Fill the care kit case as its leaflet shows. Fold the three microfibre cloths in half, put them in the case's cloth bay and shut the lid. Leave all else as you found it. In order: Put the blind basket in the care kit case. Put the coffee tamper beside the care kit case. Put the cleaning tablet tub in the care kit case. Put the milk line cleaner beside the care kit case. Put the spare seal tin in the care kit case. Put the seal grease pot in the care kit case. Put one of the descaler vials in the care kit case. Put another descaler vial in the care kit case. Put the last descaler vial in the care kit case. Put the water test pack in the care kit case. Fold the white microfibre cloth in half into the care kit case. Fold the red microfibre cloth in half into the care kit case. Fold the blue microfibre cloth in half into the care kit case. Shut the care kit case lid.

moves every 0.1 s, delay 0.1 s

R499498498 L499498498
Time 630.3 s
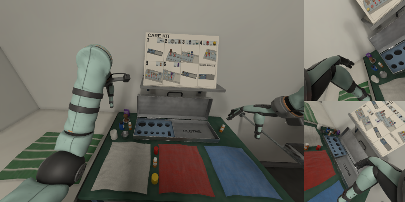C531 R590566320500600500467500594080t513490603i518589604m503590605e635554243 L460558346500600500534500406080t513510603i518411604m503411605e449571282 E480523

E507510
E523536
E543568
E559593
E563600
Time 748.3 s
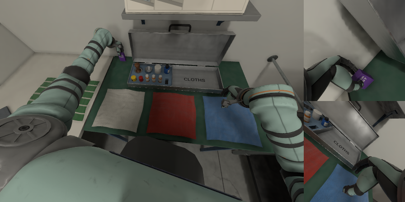C562 R579604304500600500529500596047t512510604i518569605m503569605e613598232 L442620414501600502484502401024t513478604i518442605m504439605e424575317 E517554

Lt500496499i500503499m500501500
Lt500500501i500501500
Lt500497500i500504500m500504500
Lm500504501
Lt500496500i500504500m500504500
Li500504500m500505500
Lt500497500i500504500m500506499
Lt500501500i500499500m500505500
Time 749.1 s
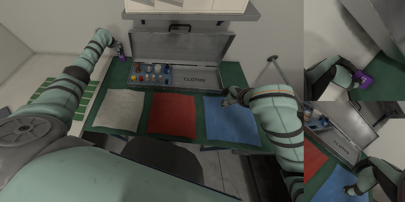C562 R579604304500600500529500596047t512510604i518569605m503569605e613598232 L442620414501600502484502401016t513475604i518446605m504445605e424575317 E517554

Lt499500500i500501500m499500500
Lt500495499i500502500
Lt500493498i500504499m500500499
Lm500502499
Li500504499
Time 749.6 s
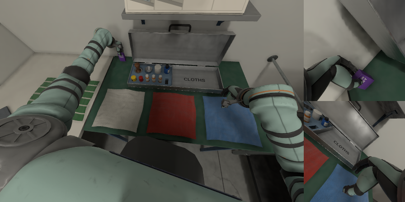C562 R579604304500600500529500596047t512510604i518569605m503569605e612598232 L442620414501600502484502401015t513474604i518447605m503446605e424575317 E517554

Lt501495499
hold
hold
L500493497
L500488496
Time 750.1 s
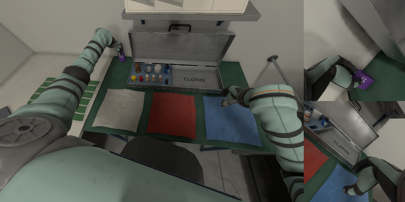C562 R579604304500600500529500596047t512510604i518569605m503569605e612598232 L442619413501600502484502401014t513474604i518447605m503447605e424575317 E517554

L500484495
L500481492
L500482483499501500500
L500484474499503500500
L499486468499504500500
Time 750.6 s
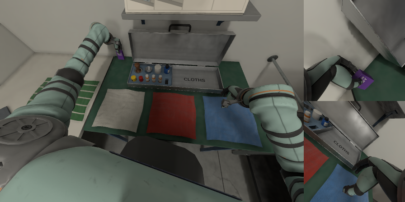C562 R579604304500600500529500596047t512510604i518569605m503569605e612598232 L442611407500600502482502402014t513474604i518447605m503447605e415576313 E517554

L501489464498504500500
L503492462498506500500
L504494462499508500500
L505497462499510500500
L506498462499511500500
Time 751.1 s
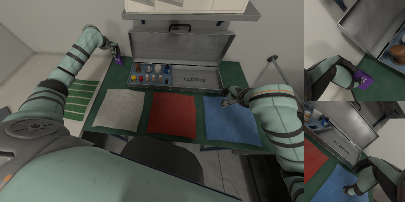C562 R579604304500600500529500596047t512510604i518569605m503569605e613598232 L443607389500600501471501404014t513474604i518447605m503447605e403578304 E517554

L507499462499511499500
L507499462499511499500
L507499462499511500500
L507498462500510500500
L507498462500510500500
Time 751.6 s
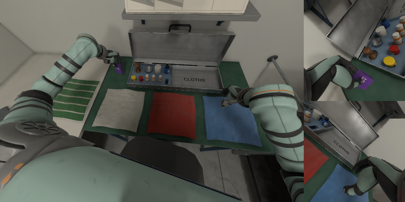C562 R579604304500600500529500596047t512510604i518569605m503569605e613598232 L447607369500600501453500412014t513474604i518447605m503447605e391579293 E517554

L507499463499511500500
L511499466499512499500
L516498471499513499500
L524499479499514500500
L531499487499515500500e512508513
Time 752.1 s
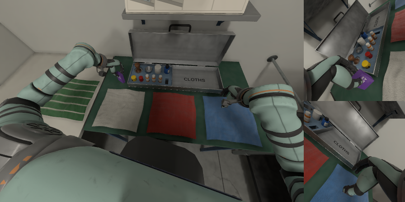C562 R579604305500600500529500596047t512510604i518569605m503569605e613599233 L455607350500600500432500426014t513474604i518447605m503447605e386577285 E517554

L536498491500517499500e517511517
L537498492500517500500e519509520
L537498492500516500500e521508521
L537498492500516499500e523508520
L537498492500517499500e525508520
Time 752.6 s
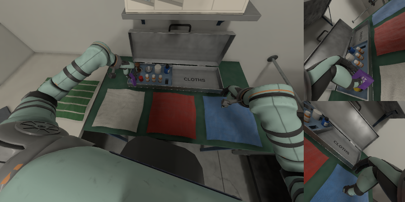C562 R579604304500600500529500596047t512510604i518569605m503569605e613598232 L475607346500600500413500451014t513474604i518447605m503447605e396582296 E517554

L536498492500517500500e526507520
L536498492500516500500
L537498492500516499500
L537499492500516499500
L537498492500516500500
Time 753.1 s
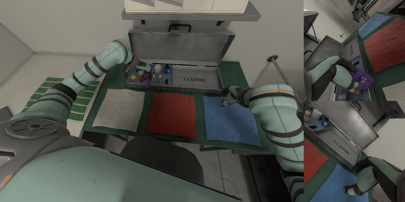C562 R579604304500600500529500596047t512510604i518569605m503569605e612598232 L495608342500600500402500481014t513474604i518447605m503447605e411585306 E517554

L537498493500516499500
L536498495500515499500e535505513
L535498498500512498500
L534498501500509497500
L527498510500506497500
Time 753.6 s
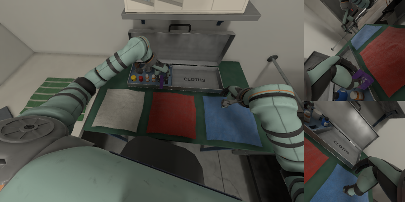C562 R579604304500600500529500596047t512510604i518569605m503569605e612598232 L515607340502600499400502506014t513474604i518447605m503447605e429586313 E517554

L519499518500504498500
L511500523
L504502523501500499500
L501506517
L500510510
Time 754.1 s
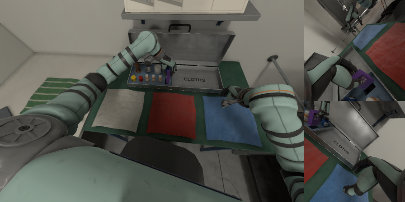C562 R579604304500600500529500596047t512510604i518569605m503569605e612598232 L521609351504600499401504510014t513474604i518447605m503447605e439584316 E517554

L500509505
L499505502
L499502500
hold
hold
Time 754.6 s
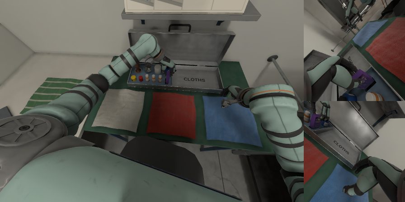C562 R579604304500600500529500596047t512510604i518569605m503569605e612598232 L522613353504600499401504510014t513474604i518447605m503447605e440585316 E517554

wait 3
L499499500
hold
hold
L499498499
hold
hold
L498499499499501501500
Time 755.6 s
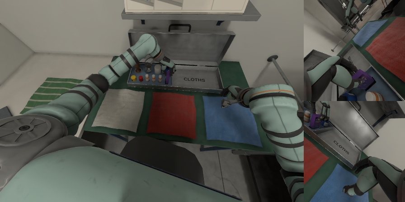C562 R579604304500600500529500596047t512510604i518569605m503569605e612598232 L521613354504600499401504510014t513474604i518447605m503447605e440585316 E517554

L498500500t502495499i499505498m501501500
L498500500
L499500499
hold
hold
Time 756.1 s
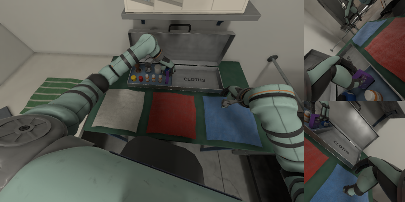C562 R579604304500600500529500596047t512510604i518569605m503569605e612598232 L521614354503600498401503511014t514475604i517448605m504447605e440585316 E517554

hold
L500498499502502501500t500492498i500505499
L500498499503504502500
L500498499502503502500
Li500506498m500502500
hold
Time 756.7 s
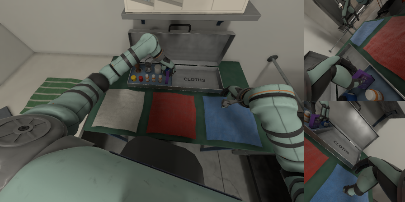C562 R579604304500600500529500596047t512510604i518569605m503569605e612598232 L521613354501600501401500515014t513474604i517448605m504447605e441584316 E517554

hold
L499498499500499499500
L499498499500498499500
L499499499500499499500
L500500499
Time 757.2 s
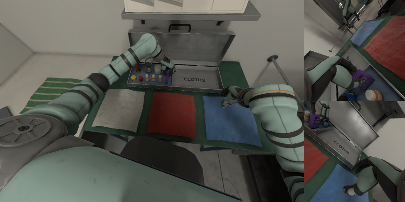C562 R579604304500600500529500596047t512510604i518569605m503569605e612598232 L521613354502600501401501513014t513474604i518448605m504447606e441584316 E517554

L500501499
L499502499
L499503499
L499505499
L499507498
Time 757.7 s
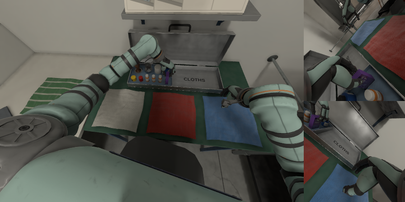C562 R579604304500600500529500596047t512510604i518569605m503569605e612598232 L521615354502600501401502513014t513474604i518448605m504447606e441585316 E517554

L500507499
L500504499
hold
Lt503492498i500505499m499502499
hold
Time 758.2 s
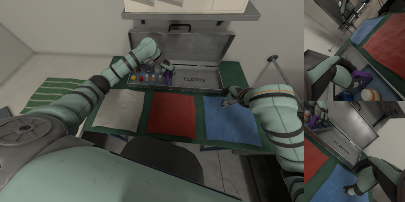C562 R579604304500600500529500596047t512510604i518569605m503569605e612598232 L521617354502600501401502513014t513474604i518448605m504447606e441586315 E517554

hold
L499498498502500500500
L499497498504500499500
L499497498505499499500
L499497498505499499500
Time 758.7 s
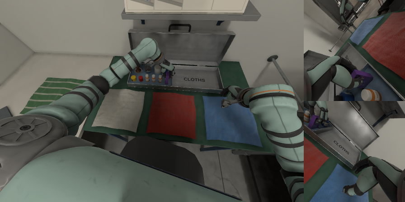C562 R579604304500600500529500596047t512510604i518569605m503569605e612598232 L521617354503600505401502513014t514474604i518448605m503447605e439587314 E517554

L499498498504499500500
L500498499504499500500
L500498499t500492498
hold
hold
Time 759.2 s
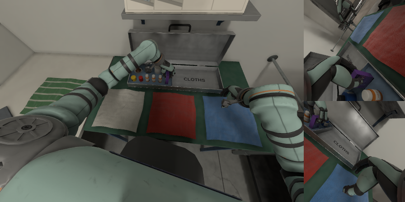C562 R579604304500600500529500596047t512510604i518569605m503569605e612598232 L521617353503599511401502512014t514474604i518448605m503447605e438588314 E517554

hold
L499498500501500500500
L499499499502500499500
L499500498502500499500
L499501498502500500500
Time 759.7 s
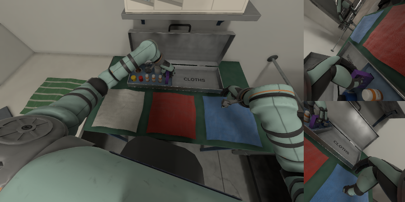C562 R579604304500600500529500596047t512510604i518569605m503569605e612598232 L521617353503599513401502512014t514474604i518448605m503447605e438588313 E517554

L499502498503500500500
L499502497503500500500
L499502498503500500500
L499502498
L499502498502500499500e502506496
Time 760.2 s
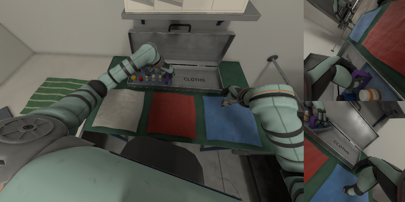C562 R579604304500600500529500596047t512510604i518569605m503569605e612598232 L521619353503598518401501512014t514474604i518448605m503447605e437590312 E517554

Lt499493498m501502499
hold
hold
L500501498
L500502498
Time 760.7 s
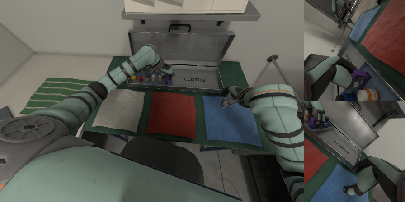C562 R579604304500600500529500596047t512510604i518569605m503569605e612598232 L521619353504598519401502512014t513474604i518448605m504447605e437592311 E517554

hold
L500499499
hold
hold
Lt501494499i500504499
L500498499t500498500i500501500m500501500
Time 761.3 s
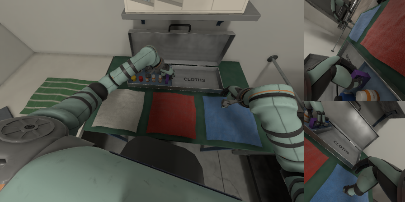C562 R579604304500600500529500596047t512510604i518569605m503569605e612598232 L521620353504598519401502512014t513474604i518448605m504447605e437592310 E517554

Lt500501500i500499500m500499500
L500499499t500501500i500499500m500498500
Lt500502500i500498500m500498500
Lt500502500i500497500m500497500
Lt500504500i500496500m500496500
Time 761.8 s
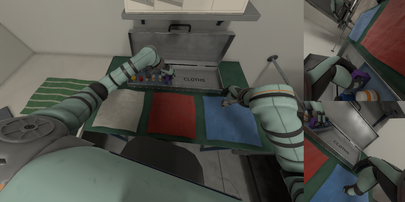C562 R579604304500600500529500596047t512510604i518569605m503569605e612598232 L521620353504598519401502512019t512477605i518446606m504445606e437592310 E517554

Lt500503500i500496500
L500495499
L500491499
L499487499
L499483499m500501500
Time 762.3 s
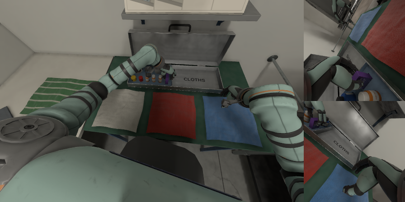C562 R579604304500600500529500596047t512510604i518569605m503569605e612598232 L521617352504598519401502512025t512479605i518442606m504441606e437591311 E517554

L498482496498498500500t500501500i500499500m500499500
L496483491495495501500t501500500i499500500m500501500
L494484486492491501500t500503500i499497500m500497500
L493487483490489501500t500501500i499500500m500500499
L493490484490489501500t500504500i500496500m500496500
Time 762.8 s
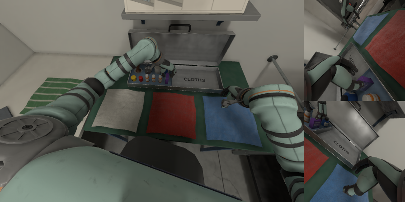C562 R579604304500600500529500596047t512510604i518569605m503569605e612598232 L520610348502599511400501501027t513480605i517440606m504441606e435587313 E517554

L495491486491491501500
L497494491494494500500
L498497496498498500500
hold
hold
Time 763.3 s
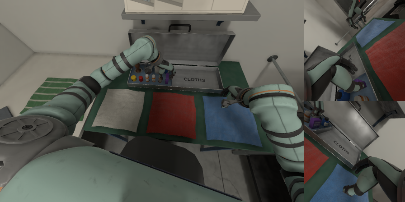C562 R579604304500600500529500596047t512510604i518569605m503569605e612598232 L518607343500600500401500490033t512484605i518437606m504438605e431586314 E517554

hold
E489500
E466500
E442500
E433500
E448500
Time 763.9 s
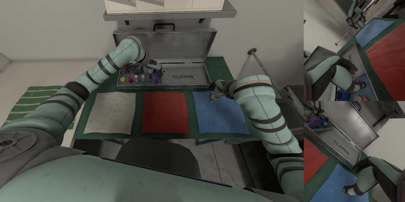C562 R564604318500600500510500599047t512510604i518569605m503569605e610598253 L496607344500600500404500471033t512484605i518437606m504438605e417585299 E506554

hold
hold
hold
hold
hold
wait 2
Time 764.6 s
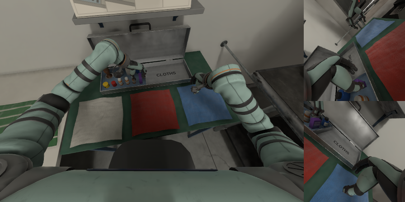C562 R555604323500600500500500600047t512510604i518569605m503569605e607598264 L485607343500600500408500462033t512484605i518437606m504438605e410585290 E500554

B498505503
B495517511
B491531520
B487542527
B483550532
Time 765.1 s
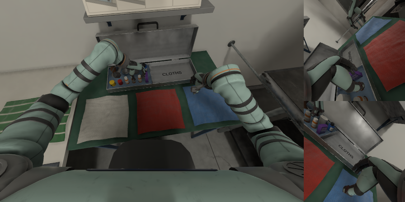C562 R553604323500600500500500600047t512510604i518569605m503569605e605598264 L483607342499600500408499462033t512484605i518437606m504438605e407585289 E500554

B482553534
B483551533
B486544529
B490533522
B494519513
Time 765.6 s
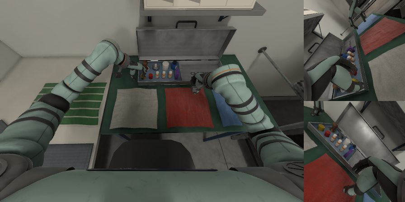C562 R555603324501600500500500600047t512510604i518569605m503569605e612598264 L485607343501600500408501462033t512484605i518437606m504438605e415585292 E500554

hold
hold
hold
hold
hold
